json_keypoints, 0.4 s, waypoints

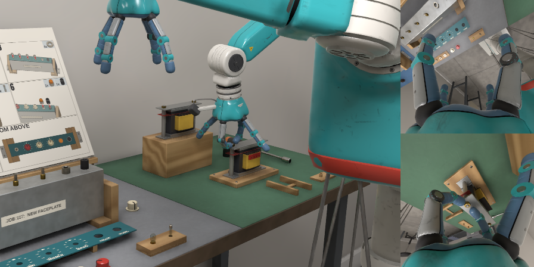R 450 -260 941, -4 -17 -99, -7 -98 17, 16, tips 0 -14 111, 96 0 108, 0 15 111, -92 0 112. L 436 174 1190, 0 0 -100, 0 -100 0, 126, tips 0 73 123, 73 0 123, 0 -73 123, -73 0 123. Base. Camera -132 969 1324, 47 -85 -25, -87 -49 3
{"right": {"points": [454.9, -240.2, 1059.6, 451.2, -242.5, 938.3, 448.8, -277.9, 944.4], "thumb": [0.0, -14.4, 111.3], "index": [95.8, 0.0, 108.5], "middle": [0.0, 15.1, 111.2], "ring": [-91.8, 0.0, 112.4]}, "left": {"points": [436.5, 174.1, 1309.8, 436.4, 101.0, 1189.8, 436.3, 247.1, 1189.8], "thumb": [0.0, 72.7, 123.1], "index": [72.8, 0.0, 123.1], "middle": [0.0, -72.8, 123.1], "ring": [-72.8, 0.0, 123.1]}, "base": [0.0, 0.0, 0.000]}

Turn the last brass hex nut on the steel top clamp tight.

{"right": {"points": [456.2, -239.9, 1060.0, 436.4, -248.6, 940.5, 464.9, -271.5, 943.1], "thumb": [0.0, -14.7, 111.5], "index": [95.5, 0.0, 108.7], "middle": [0.0, 15.2, 111.1], "ring": [-95.1, 0.0, 109.2]}, "left": {"points": [436.3, 173.9, 1309.7, 436.3, 100.9, 1189.6, 436.2, 247.0, 1189.7]}, "base": [0.1, 0.0, 0.000]}
